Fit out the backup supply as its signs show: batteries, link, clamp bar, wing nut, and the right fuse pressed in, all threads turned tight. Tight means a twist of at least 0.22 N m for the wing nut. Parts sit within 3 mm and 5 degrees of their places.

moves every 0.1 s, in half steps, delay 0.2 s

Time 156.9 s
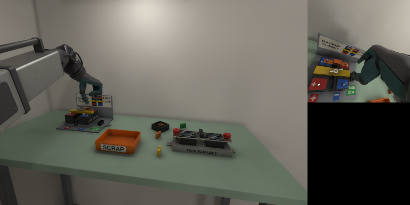C516 R435548428499600510555492583018t516522622i515574623m506536587r491531579l482533570e423507375

R602502489529516497500
R603502491523516496500
R602502492514516496500
R603504494506516499500
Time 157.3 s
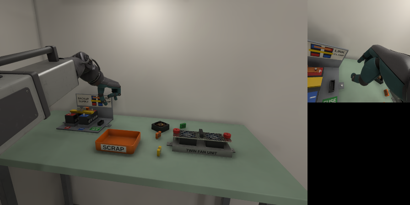C516 R457548427503595530563475574022t515519622i515575623m506536587r491531579l482533570e439512365

R605504494502516499500
R605504494500518500500
R603504494500518500500
R603504494500516500500
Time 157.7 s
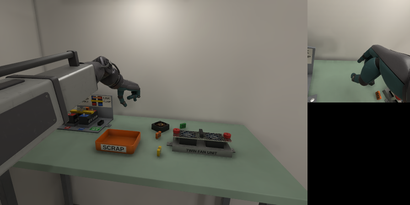C516 R480549425507594534571471564022t515519622i515576623m506536587r491531579l482533570e454515363

R604506495493516504500
R605506497487516510500
R605506497484514516500
R606508496482512520500
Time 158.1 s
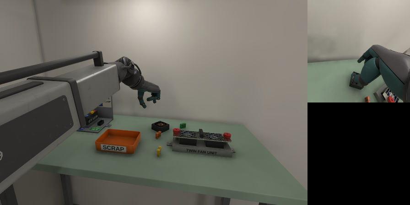C516 R502550424508595530579476556022t515519622i515576623m506536587r491531579l482533570e470515366

R604510495483510519500
R599512496488510516500
R586514496493508511500
R571518496495506507500
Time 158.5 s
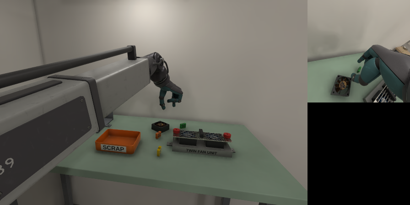C516 R524552422497598518586494551022t515519622i515576623m506536587r491531579l482533570e492511373

R551524496498504504500
R533528497501504502500
R515526498
R504518500
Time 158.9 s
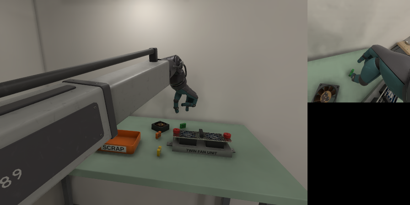C516 R538556422492599515588500547022t515519622i515576623m506536587r491531579l482533570e507512376

R500510500
hold
hold
hold
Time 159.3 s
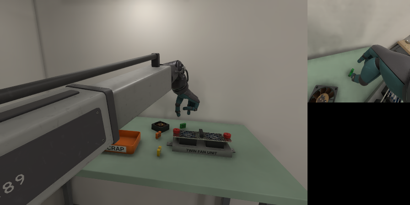C516 R539560421492598516588500547022t515519622i515576623m506536587r491531579l482533570e509516375

hold
hold
hold
R498500501
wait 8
R503510501
R503522501498502501500
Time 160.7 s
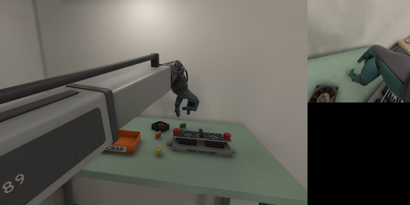C516 R539560421492598516588500547022t515519622i515576623m506536587r491531579l482533570e508516375

R503536501498504501500
R502544499500506500500
R502542499
R502534499
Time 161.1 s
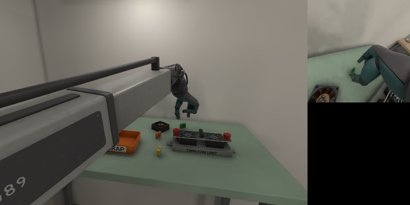C516 R539564421492598515589500545022t515519622i515576623m506536587r491531579l482533570e509519376

R500524500
R500514500
hold
hold
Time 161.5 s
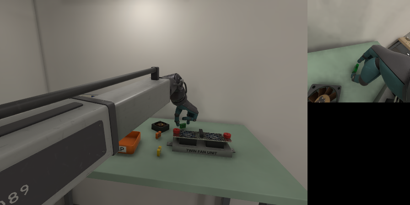C516 R539572421492598516590500544022t515519622i515576623m506536587r491531579l482533570e508526376

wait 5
Rt500501500i500498500
Rt500505500i501489499
Rt500506500i501488499
Ri500491499
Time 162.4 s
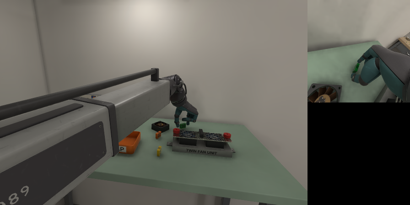C516 R539573421492598516590500544021t515520622i515575623m506536587r491531579l482533570e508527376

Rt500504500i500498500
Rt500507498i500497499m500500499r500500499
Rt501519494i502483496m500499496r500499496l501499497
R501502502t503528489i505471490m500498496l501499496
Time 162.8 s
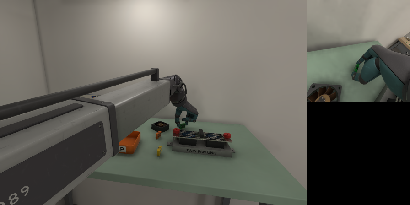C516 R539573421492598516590500544012t515524622i515566623m506536587r491531579l482533570e508527376

Rt503529488i505469488m500498496r500499496l502499496
Rt504530488i506468488m500498496r500499496l502499496
Rm500498496r500499496l501500496
Rt504531487m500499496r500499496l501499496
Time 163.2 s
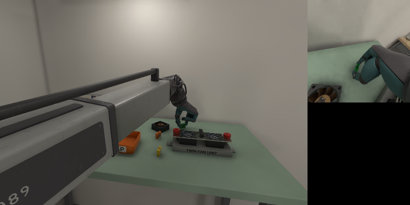C516 R539573421492598516590500544008t515527621i516564622m506534583r491530575l483531566e508527376

Rm501499496r500499496l501499496
Rm501499496r500499496l501500496
R502492499m500499496r500499496l500500497
R502478499m500499496r500499496
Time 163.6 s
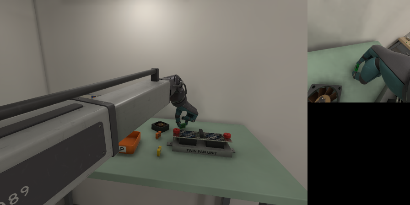C516 R539573421492598516590500544007t515527622i515564622m507533578r492529571l484530561e508527376

R500462500m500499496r500500496l500500498
R498448501
R480450502501496497500m500500497r500500497
R458462503502492496500
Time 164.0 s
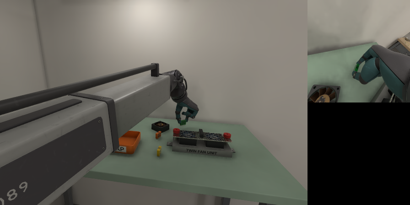C516 R539567421492598516590500544006t515527622i515564622m507532573r492528567l483530557e508523376

R432474502504486491500m500501498r500500497
R410482504511482482500
R394488504516478477500
R390492501521476472500
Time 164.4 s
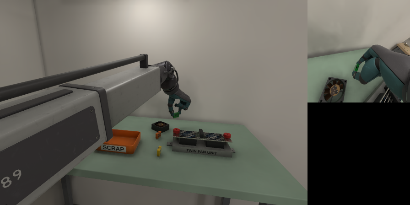C516 R528559422497598518586494551007t515527622i515564622m507532571r492528565l483531556e500516374

R390494501519474473500
R392498505511470482500
R395498506504468491500
R396498505499468494500
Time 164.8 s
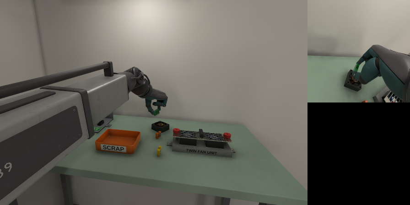C516 R504557423511594531572470563007t515527622i515564622m507533570r492528565l483531556e477522364

R395500506495466496500
R394500508495466499500
R397500509486466508500
R399502510473466518500
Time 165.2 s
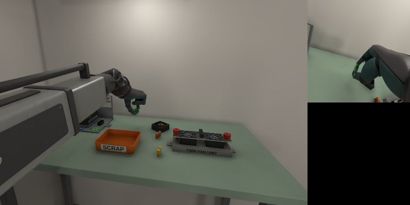C516 R481557424509594533552468579007t515527622i515564622m507533570r492528565l483531556e462523360

R403504512467468524500
R406506513467472524500
R414508511474476520500
R428514507483482514500
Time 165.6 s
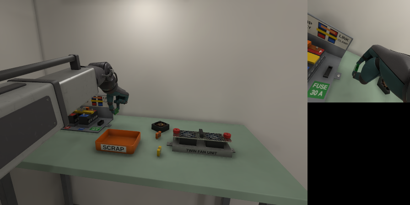C516 R458558425492599515535489593007t515527622i515564622m507533570r492528565l483531556e454518365

R447522505491488508500
R470532504496492505500
R488530503
R498524501
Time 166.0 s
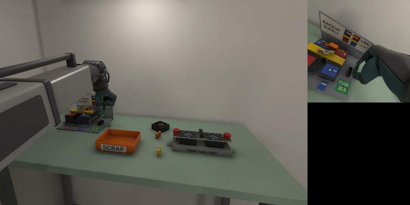C516 R443562426483599503524501597007t515527622i515564622m507533570r492528565l483531556e447517372

R500514500
hold
R503500501
hold
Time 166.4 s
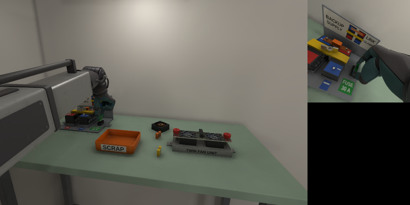C516 R442567426482598502523502597007t515527622i515564622m507533570r492528565l483531556e446521372

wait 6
R503500501500498500500
R503500501500496500500
R503502501501496502500
R503504501
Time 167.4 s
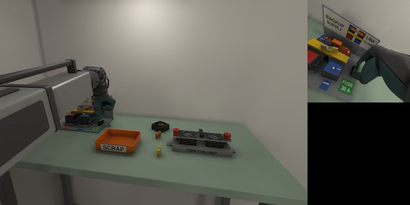C516 R442567426482598502522502598007t515527622i515564622m507533570r492528565l483531556e447521373

R503508501
R502510499
R502510499
R503510501
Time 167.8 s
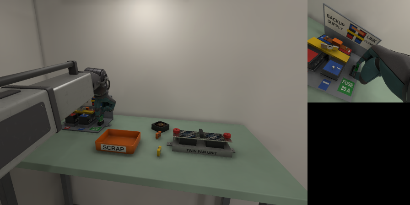C516 R442568427482598502520501598007t515527622i515564622m507533570r492528565l483531556e447522373

R503510501
hold
hold
R503500501
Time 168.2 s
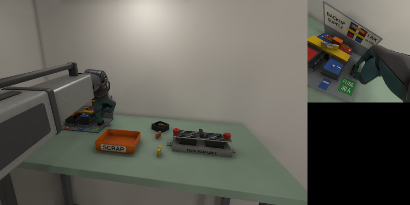C516 R442569426481598503520501598007t515527622i515564622m507533570r492528565l483531556e448523372

hold
hold
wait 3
R501506502
R501510502
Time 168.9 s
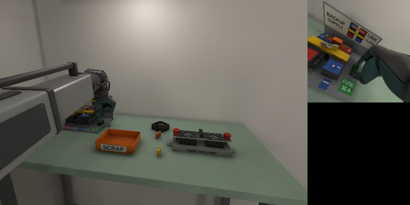C516 R442569426482598502520501598007t515527622i515564622m507533570r492528565l483531556e448523372

R503514501
R503516501
R503520501
R503520501
